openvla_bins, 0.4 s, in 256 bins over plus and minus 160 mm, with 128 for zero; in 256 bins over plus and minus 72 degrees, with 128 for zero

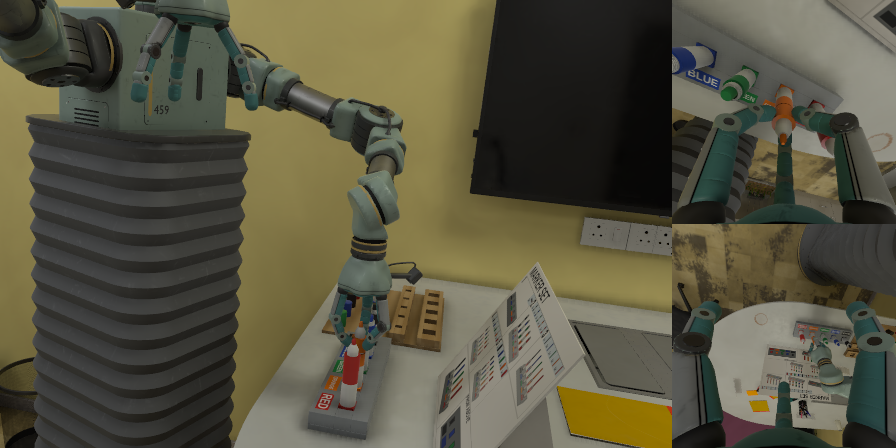R -193 -170 775, -9 97 22, 52 -14 84, 142, tips 0 -82 147, 71 41 147, -71 41 147. L 40 199 1022, -9 97 21, 71 21 -67, 21, tips 0 18 146, 16 -9 146, -16 -8 146. Base. Camera 534, 9 -97 -21

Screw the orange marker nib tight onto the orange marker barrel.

128 128 128 128 128 128 255 128 128 128 128 128 128 128 128 128 128 128 128 121 206 145 10 128 128 128 128 128 128 128 128 128 128 128 128
